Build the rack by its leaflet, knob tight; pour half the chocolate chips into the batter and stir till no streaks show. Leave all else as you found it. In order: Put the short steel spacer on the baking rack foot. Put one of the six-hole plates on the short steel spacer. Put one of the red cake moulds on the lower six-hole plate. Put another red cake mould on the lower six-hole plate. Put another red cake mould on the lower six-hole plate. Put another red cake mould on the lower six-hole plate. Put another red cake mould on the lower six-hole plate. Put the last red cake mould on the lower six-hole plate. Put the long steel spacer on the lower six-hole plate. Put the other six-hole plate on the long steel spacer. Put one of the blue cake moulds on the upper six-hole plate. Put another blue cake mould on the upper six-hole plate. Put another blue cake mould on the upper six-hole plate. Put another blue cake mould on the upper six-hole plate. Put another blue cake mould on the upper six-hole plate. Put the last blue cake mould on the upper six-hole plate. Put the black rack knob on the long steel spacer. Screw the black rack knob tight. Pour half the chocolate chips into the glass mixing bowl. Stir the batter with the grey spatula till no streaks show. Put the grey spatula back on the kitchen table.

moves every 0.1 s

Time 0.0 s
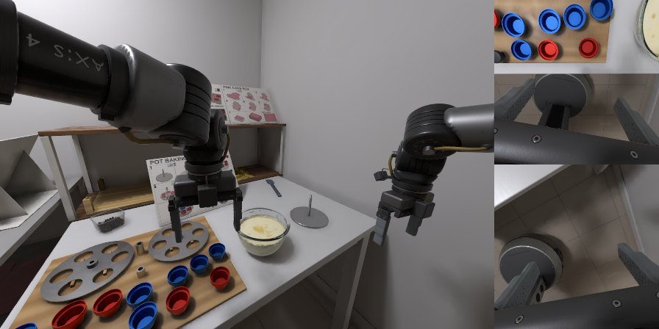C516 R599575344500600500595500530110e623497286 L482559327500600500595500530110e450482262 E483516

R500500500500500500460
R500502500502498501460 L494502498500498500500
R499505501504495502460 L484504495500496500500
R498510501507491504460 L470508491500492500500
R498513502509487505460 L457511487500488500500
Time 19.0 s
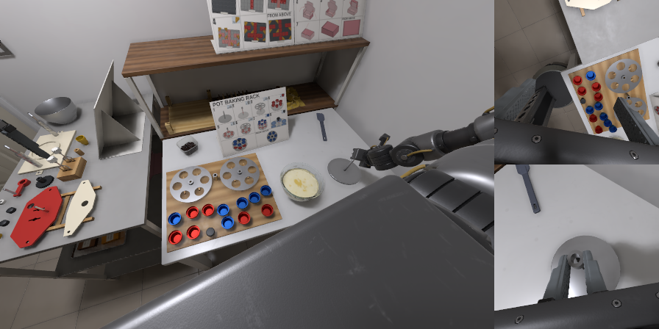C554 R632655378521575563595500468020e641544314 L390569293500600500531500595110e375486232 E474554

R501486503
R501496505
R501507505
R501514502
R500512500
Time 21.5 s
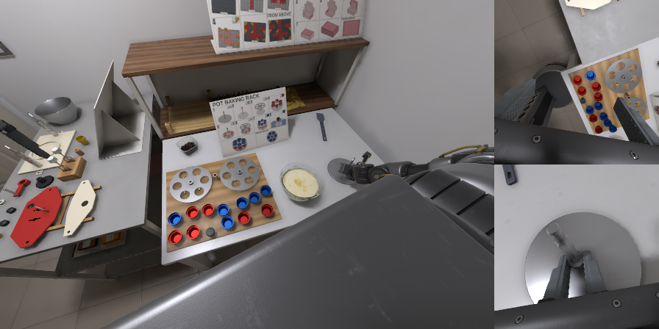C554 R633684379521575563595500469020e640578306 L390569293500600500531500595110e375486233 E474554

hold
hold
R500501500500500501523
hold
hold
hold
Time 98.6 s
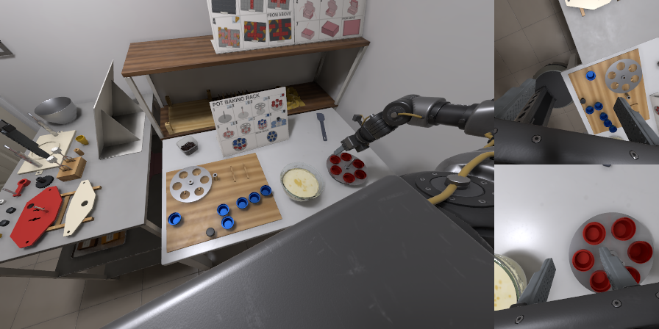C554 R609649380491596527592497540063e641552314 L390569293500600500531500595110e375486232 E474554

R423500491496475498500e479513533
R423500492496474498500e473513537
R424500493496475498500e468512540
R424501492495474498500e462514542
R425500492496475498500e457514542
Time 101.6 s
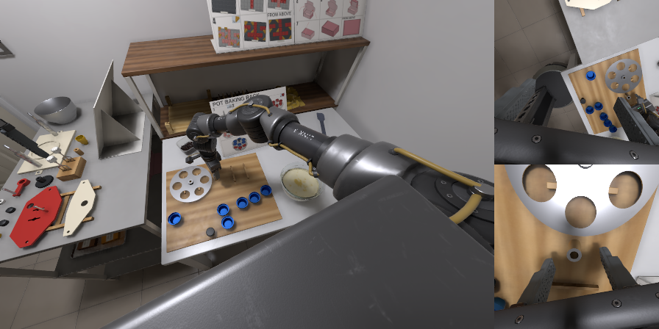C554 R462674365500600500445500583063e511575344 L390569293500600500531500595110e376485232 E474554

R501501500
hold
R501500500
hold
hold
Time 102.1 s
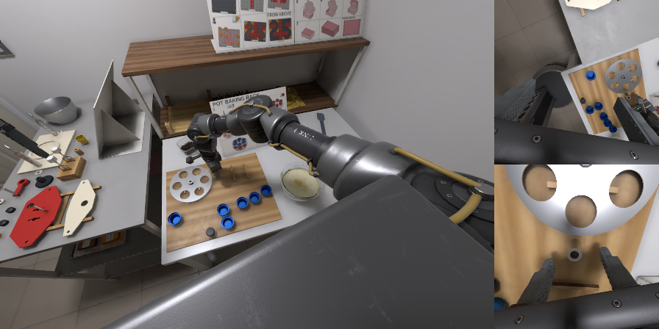C554 R462674365500600500445500583063e511575344 L391569293500600500531500595110e376485232 E474554

R500508499500500500469
R500515499
R499520498
R499517499
R500512498500500501500
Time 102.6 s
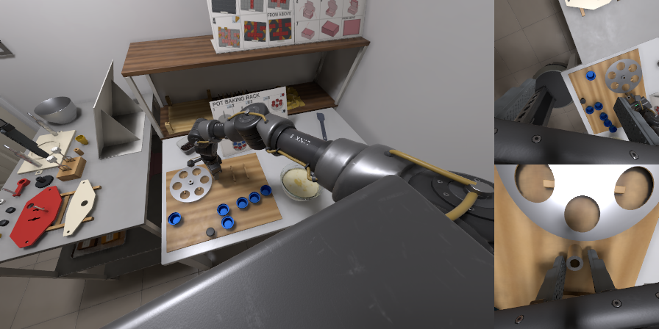C554 R462680364500600500445500583032e509579341 L391569293500600500531500595110e376485232 E474554

R500505499
hold
hold
hold
hold
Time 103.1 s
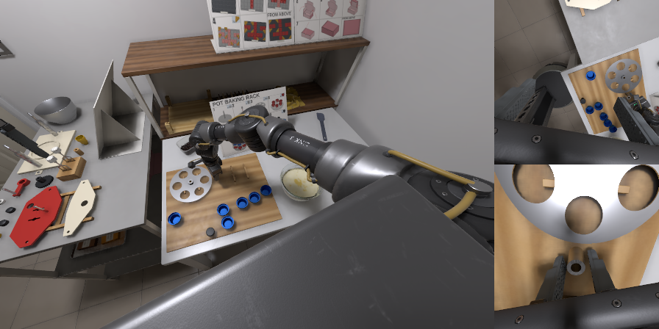C554 R462682364499600500445500583032e509580341 L391569293500600500531500595110e376485232 E474554

hold
R500499500
R499499500
hold
hold
hold
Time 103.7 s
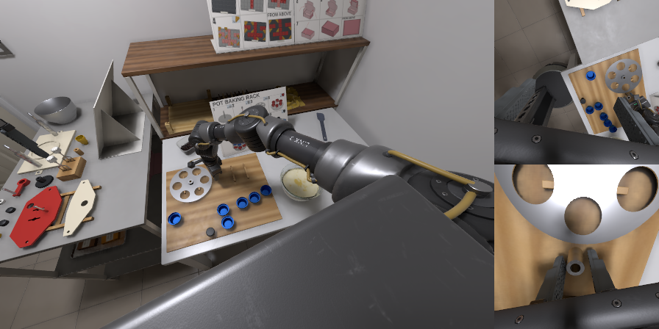C554 R462682364499600500445500583032e509580341 L391569293500600500531500595110e376485232 E474554

R500500500500500500468
hold
hold
hold
R500498499
R500488500e503488506
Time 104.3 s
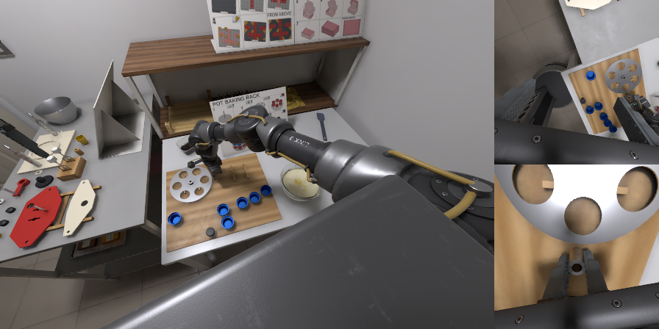C554 R461681364500600500445500583021e509580341 L391569293500600500531500595110e376485232 E474554

R501475500
R501456501
R503443500
R511433501
R522435502e533453525
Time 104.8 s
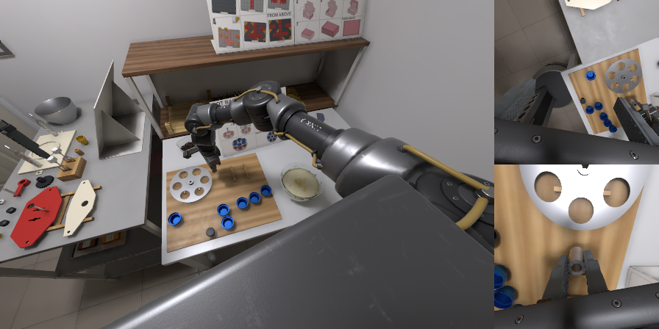C554 R463661364499600500445499583021e516565350 L391569293500600500531500595110e375486232 E474554

R541449504500497499500e544455525
R558465505499494499500e557462523
R569483505499493499500
R574493506499493500500
R574499506499494500500
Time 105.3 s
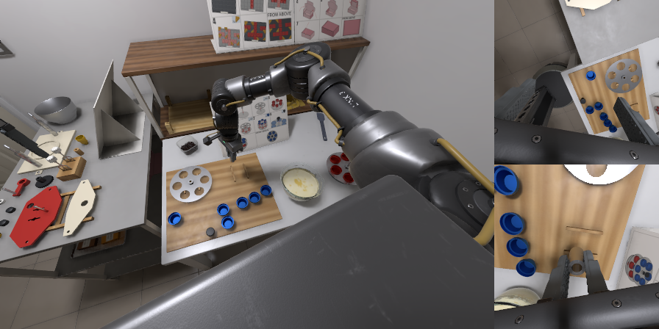C554 R489645366500600501438499578021e544550360 L390569293500600500531500595110e376485232 E474554

R574500506499494500500
R572500505500494499500e566494499
R573500505500493499500e567493496
R572500505500493500500e568497490
R573501505499494500500
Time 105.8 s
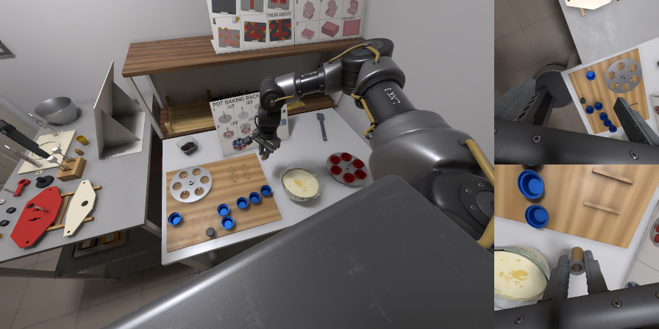C554 R524646369500600500430500571021e578548360 L391569293500600500531500595110e376486232 E474554

R572500506500494500500
R572499506500494499500
R572500505500494499500
R572500505500494500500
R572500505500494500500
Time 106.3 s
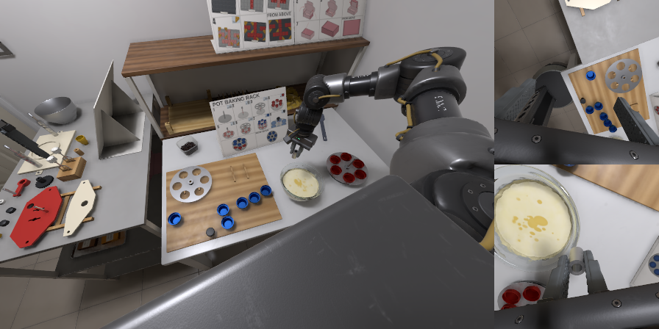C554 R559646372499600500423500564021e607549348 L390569293500600500531500595110e375486232 E474554

R573499506500494500500e546498466
R572500506500494500500e540499467
R572500506500494500500e536500468
R572500505500493499500e531502470
R572499506501493499500
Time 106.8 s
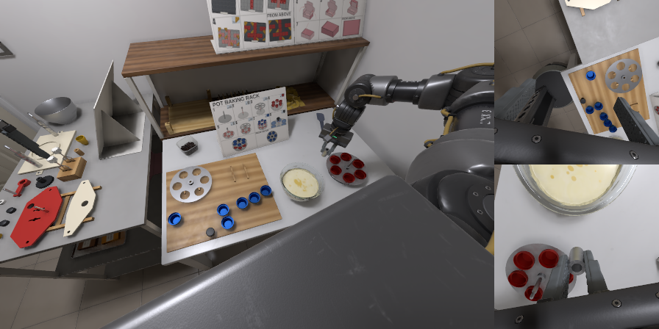C554 R594646375499600499417500555021e627549333 L390569293500600500531500595110e375486232 E474554

R571500506501494499500
R572501506500494500500
R568505505500494500500
R561510505500494499500
R541517503
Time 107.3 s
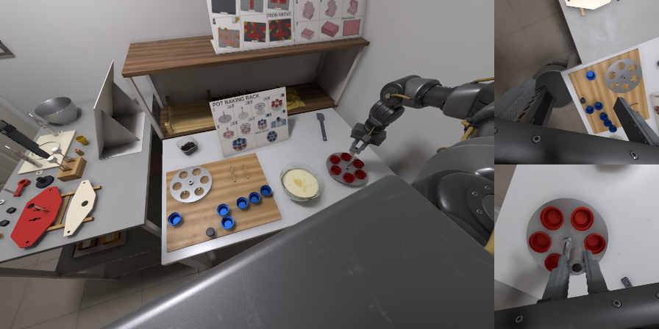C554 R627648378499600500411499546021e634551324 L390569293500600500531500595110e375486232 E474554

R520521502
R504516501
hold
hold
hold
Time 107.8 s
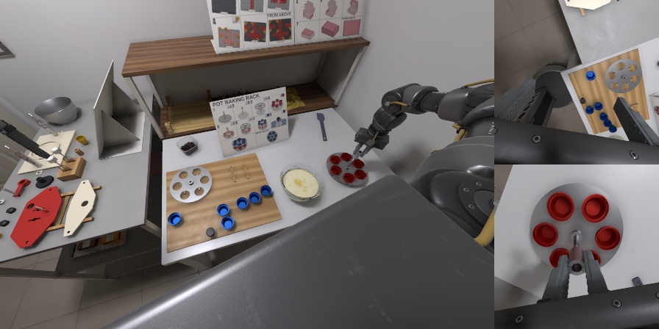C554 R633654379500600500411500545021e633553326 L390569293500600500531500595110e375486232 E474554

hold
R500505500
R500511499500499500500
R500514499
R500515499
